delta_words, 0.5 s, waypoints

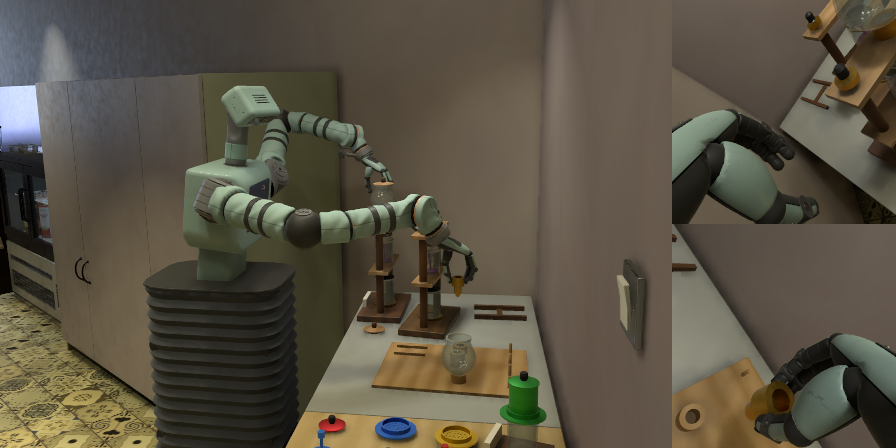R 289 486 1697, 0 100 0, 100 0 6, 24, tips 12 21 105, 18 58 105, 4 58 105. L 126 353 2309, -1 100 0, -90 -1 44, 38, tips 13 -14 105, 18 -64 105, 3 -64 105. Base. Camera 697, -1 20 98, 100 3 0

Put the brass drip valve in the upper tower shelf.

R left 2 up 130 away 145 tipaway 0 close 15t501511498i500493498m500496498 L right 0t500500500i500500500m500501500 B500500500
